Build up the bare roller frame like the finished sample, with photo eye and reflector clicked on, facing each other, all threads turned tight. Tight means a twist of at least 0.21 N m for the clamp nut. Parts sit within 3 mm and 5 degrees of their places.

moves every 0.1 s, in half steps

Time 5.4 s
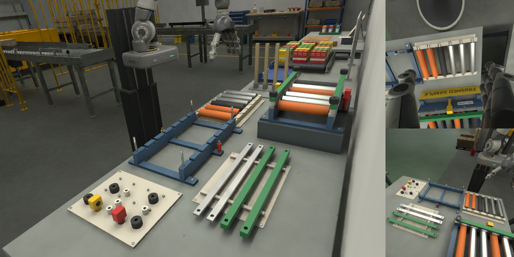C527 R538562571500600500568500573152t500408676i530590678m500590678r470590678e467442618

hold
B499500497
B496500488
B493500475
R497498499 B489500463
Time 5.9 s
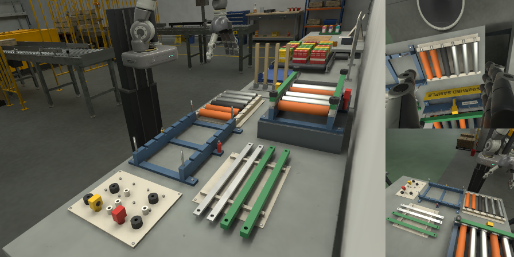C527 R533562567500600500572500570152t500408676i530590678m500590678r470590678e465442618

B486501453
R497500499 B483501443
B481501436
B479501431
B478502426
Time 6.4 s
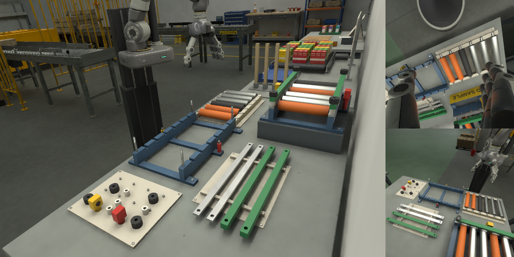C527 R511562552500600500585500553152t500408676i530590678m500590678r470590678e455442616

B477502423
R497500499 B477502424
B478502427
B479502431
B481501437
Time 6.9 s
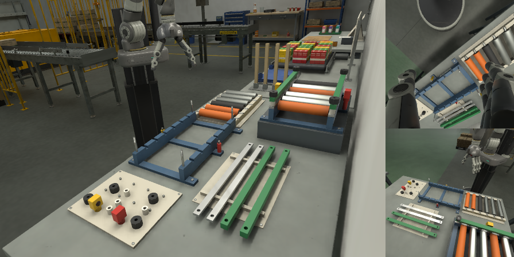C527 R473562538500600500597500525152t500408676i530590678m500590678r470590678e440442616

B483501444
R503500501 B486501452
B489501462
R502500499 B493501475
R502500499 B496501487
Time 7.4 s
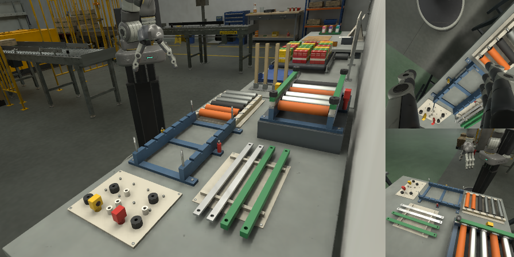C527 R454562537500600500599500510152t500408676i530590678m500590678r470590678e432442618

R504500499 B502500494
B511500491
B524500482
B536500472
R496502495 B546499464
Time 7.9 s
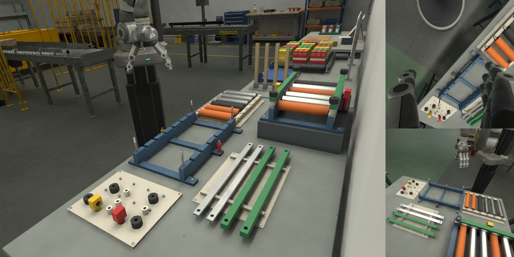C527 R450562526500600500600500506152t500408676i530590678m500590678r470590678e431442608

B553498458
B559498455
B563497453
B564497452
R497500499 B561497456
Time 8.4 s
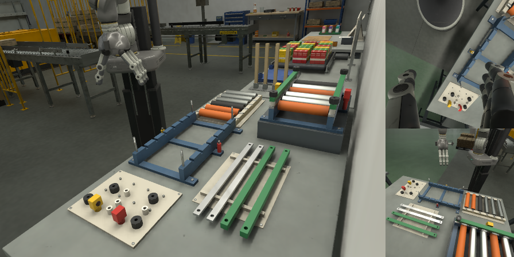C527 R428562488500600500599500489152t500408676i530590678m500590678r470590678e423442573

B556498459
B549498464
B541499471
B530499480
R503498503 B517499488
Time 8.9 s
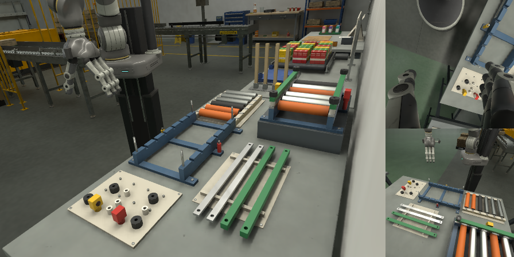C527 R407562461500600500597500477152t500408676i530590678m500590678r470590678e413442546

R504498505 B506499498
B503500510
B506500522
R501500497 B510500534
B514500545
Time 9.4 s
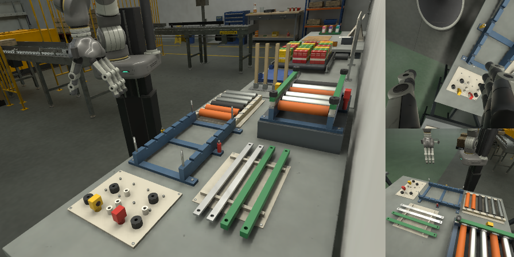C527 R415562458500600500599500483152t500408676i530590678m500590678r470590678e414442543

B517500555
R502500499 B520501563
R502500499 B522501569
B524501573
B525501576
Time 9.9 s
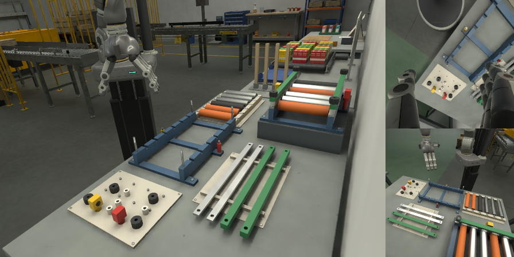C527 R444562454500600500600500506152t500408676i530590678m500590678r470590678e425442536

B525501577
R502500499 B524501576
B523501574
B522501568
R498500501 B520501560
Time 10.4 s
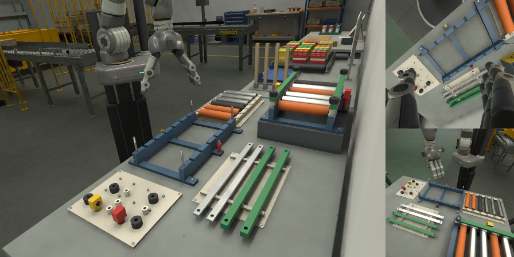C527 R482562458500600500594500535152t500408676i530590678m500590678r470590678e438442532

B516501551
B513501541
B509500529
R497500499 B505500516
R495500497
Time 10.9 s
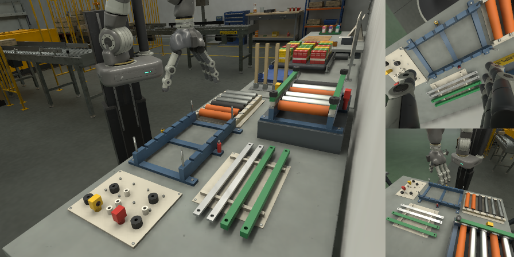C527 R496562463500600500589500546152t500408676i530590678m500590678r470590678e445442531

hold
hold
hold
R508510518500502500500t500502500i500498500m500498500r500498500 B500500500
R517522541500506500500t500511500i500489500m500489500r500489500
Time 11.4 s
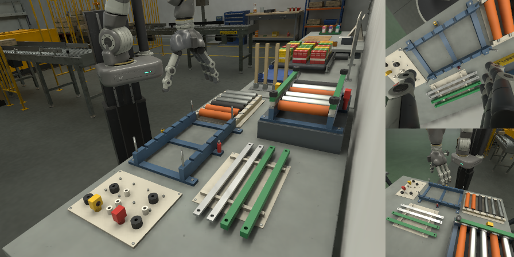C527 R496563464500600500589500545152t500408676i530590678m500590678r470590678e445442531

R526532563502528499500t500512500i500488500m500488500r500488500
R530538575506550498500t500511499i500489499m500489499r500489499
R526538571508566498500t500508499i500490499m500490499r500490499
R524534564508576498500t500507500i500489500m500489500r500489500
R523532560508580500500t500506500i500488500m500488500r500488500
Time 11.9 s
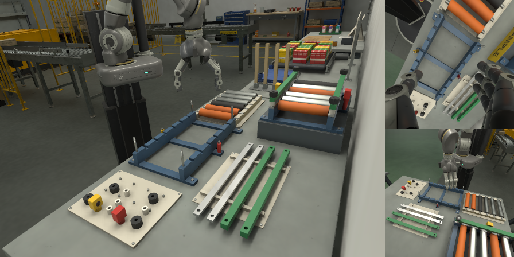C527 R504573484503600505599498489122t500424676i530570678m500570678r470570678e448442536

R522530558510580499500t500507500i500488500m500488500r500488500e522506523
R524530557510580499500t500507500i500488500m500488500r500488500
R523530560511580501500t500508499i500488500m500488500r500488500
R522530558511578503500t500509499i500488500m500488500r500488500
R522532558514578504500t500509499i500488500m500488500r500488500
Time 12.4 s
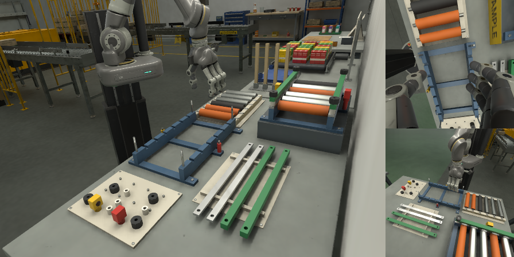C527 R511582500507599511564504423094t500435676i530552678m500552678r470552678e455444542

R524532555514578504500t500510500i500488500m500488500r500488500
R524532555514578506500t500511500i500488500m500488500r500488500e530516530
R522534556514580506500t500511500i500488500m500488500r500488500
R522538556515578508500t500511500i500490500m500490500r500490500
R521540554516578510500t500512500i500495500m500495500r500495500
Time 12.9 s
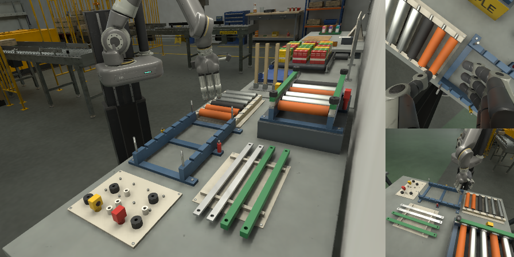C527 R518592515510598518493519402064t500448676i530536678m500536678r470536678e464449549

R521544554516576510500t500512500i500497500m500497500r500497500
R522556556513566508500t500512500
R521566552511552507500t500501500e551540530
R513560536507530502500t500505499i500496499m500496499r500496499e546538519
R505546517502510499500t500503500i500499500m500499500r500499500e531526505
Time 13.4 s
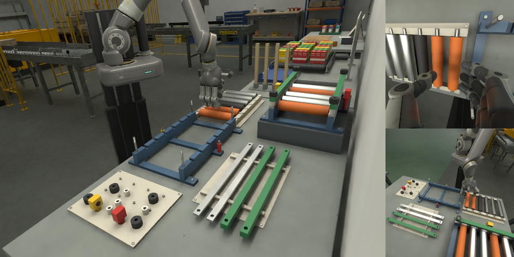C527 R523607528513597522448525418051t500459676i530533678m500533678r470533678e476459557

R500524506t500505500
Rt500504500
Rt500504500i500498500m500498500r500498500
Rt500511498i500494499m500494499r500494499
Rt500502500i500499500m500499500r500499500
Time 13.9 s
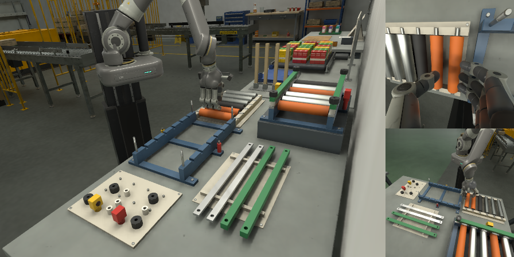C527 R523609528514597521448525418040t500467675i530530678m500530678r470530678e478460557

Ri500502500m500502500r500502500
R499504498
R497522497
R497542497
R497552499
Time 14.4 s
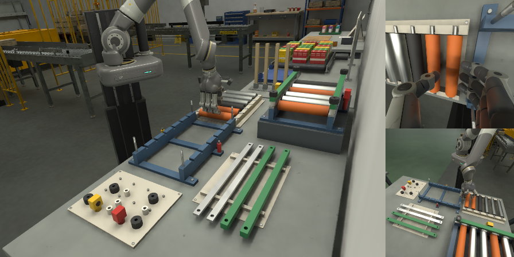C527 R522615528513597522448525418044t500465675i530533678m500533678r470533678e481463555

R497550499
R497540499
R497528499
R500514500
hold
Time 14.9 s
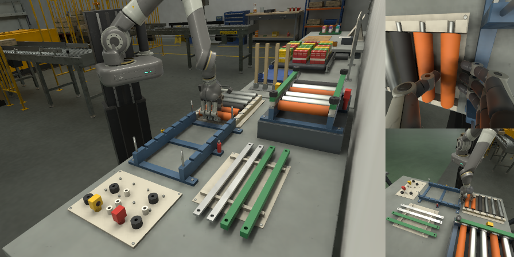C527 R522623528514597522448525418044t500465675i530533678m500533678r470533678e487470553

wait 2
Rt500504500i500496500m500496500r500496500
hold
Ri500496500m500496500r500496500
Rt500499500i500496500m500496500r500496500
Ri500496500m500496500r500496500
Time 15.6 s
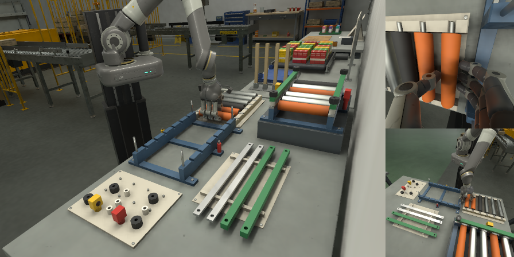C527 R522623528514597521448525418037t500468676i530529678m500529678r470529678e487470553

Ri500496500m500496500r500496500
Rt500501500i500501500m500501500r500501500
Rt500510498i500497499m500497499r500497499
Rt500518495i500493498m500493498r500493498
Rt500523492i500489497m500489497r500489497
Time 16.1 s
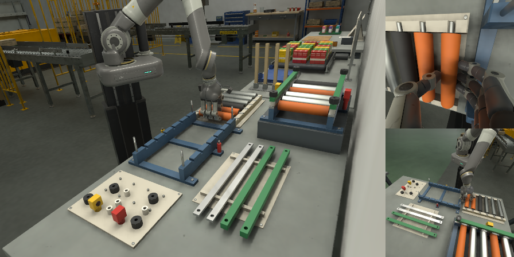C527 R522623528514597521448525418035t500468675i530527678m500527678r470527678e487470553

R499488498i500489497m500489497r500489497
R499468498t500521493i500488497m500487497r500487497
R497444499
R497422497e450452515
R492408488i500488496m500488496r500488496e439446513
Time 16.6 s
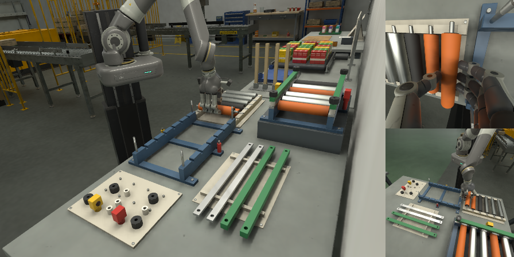C527 R522612527514597521448526418032t500470675i530526678m500526678r470526678e480462555

R486400475e432444502
R476410455e438450488
R464430432500500500500e451464471
R455456416e471480461
R449482405500500500500e492494454
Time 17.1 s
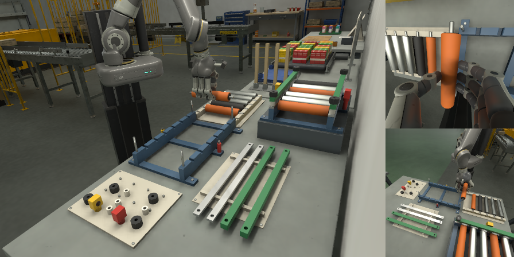C527 R514592513515597521448526418032t500470675i530526678m500526678r470526678e465450551

R448498401499498498500e507504448
R449506403
R447514403
R448526407
R455542416497500499500
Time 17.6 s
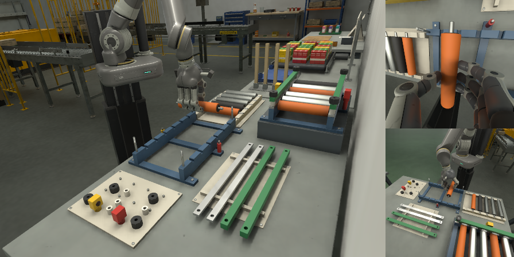C527 R499595487515596521449526418032t500470675i530526678m500526678r470526678e469454534

R464558432
R475562453
R487554477
R496534493
R498512501
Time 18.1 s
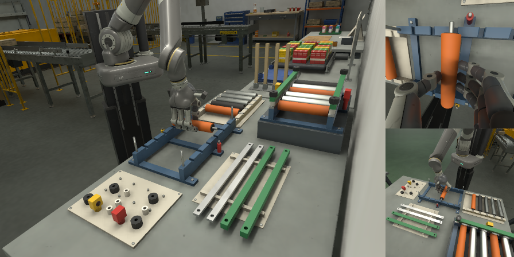C527 R494609476516597521450526418032t500470675i530526678m500526678r470526678e477463521

hold
hold
hold
R499504498e507506502
R497510499
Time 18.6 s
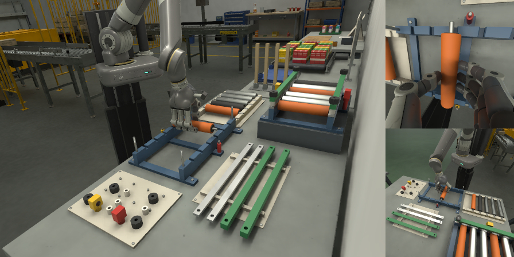C527 R493610476516597520450526417032t500470675i530526678m500526678r470526678e477464521

R500512500
R500510500
R496508501
R494506502
R496506501503500501500
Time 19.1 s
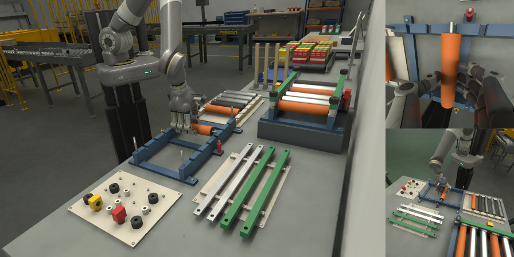C527 R493613476516597520450526418032t500470675i530526678m500526678r470526678e479466520

R498510501503500503500
R500512500501500504500
R502512499
R502512499
R500512500
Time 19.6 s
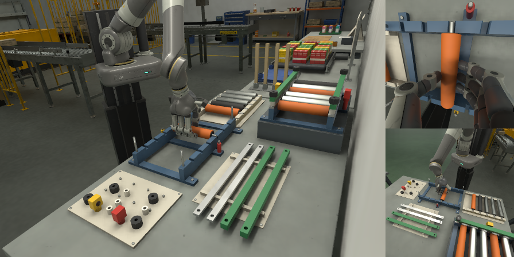C527 R493617476514597522449526418032t500470675i530526678m500526678r470525678e481469518

R500506500500500500500
hold
hold
R499500498t500516495i500491497m500491497r500491497
Rt500506498i500497499m500497499r500497499
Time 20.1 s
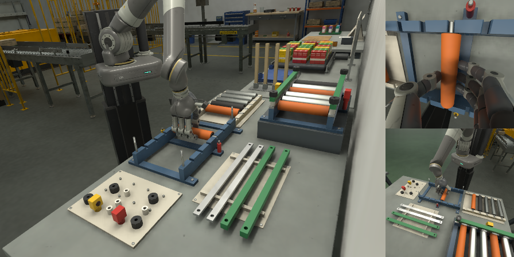C527 R493618476514597522449526418033t500469675i530526678m500526678r470525678e482470518

Rt500499500i500501500m500501500r500501500
Rt500498500i500502500m500502500r500502500
Rt500497500i500503500m500503500r500503500
Rt500497500i500504500m500504500r500504500
Rt500497500
Rt500498500i500504500m500504500r500504500
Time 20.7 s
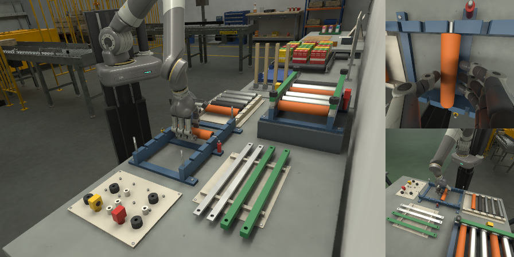C527 R493618476514597522449526418042t500465675i530531678m500530678r470530678e482470518

R498496501t500499500m500503500r500503500
R499478503
R501458504
R507448510i500501500m500501500r500501500
R514450525
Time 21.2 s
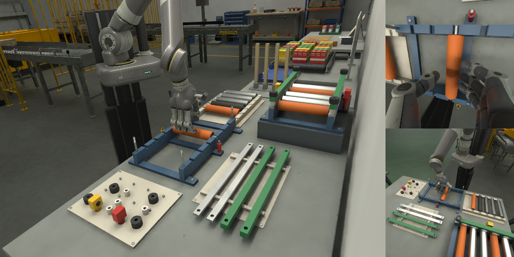C527 R494608478514597521449526418045t500464675i530533678m500533678r470533678e478464522

R531464553501500502500
R545478578499500503500e495478573
R554490592495500504500
R557496595492500507500
R555498596490500507500
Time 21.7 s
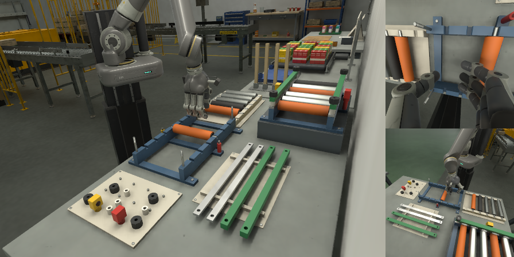C527 R506604497511598518448521417045t500464675i530533678m500533678r470533678e476458542

R556500598488500508500
R558500597488500508500
R558500597487500506500e499516603
R557500595487500506500
R555500596488500508500
